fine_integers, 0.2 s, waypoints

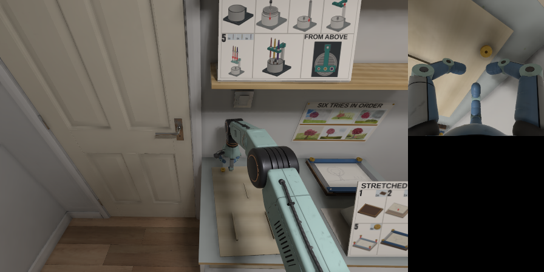R 681 80 71, 1 0 -100, 100 2 1, 39, tips 0 -27 133, 24 13 132, -24 14 133. Base. Camera 56 211 771, 78 1 -63, 1 -100 0
68123,7959,7093,21917,22413,44,3873,0,-2716,13274,2356,1348,13249,-2411,1383,13289,0,0,0

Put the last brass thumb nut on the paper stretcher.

68712,10362,6279,19869,24255,36,3896,0,-2706,13280,2368,1348,13241,-2424,1382,13282,0,-26,0
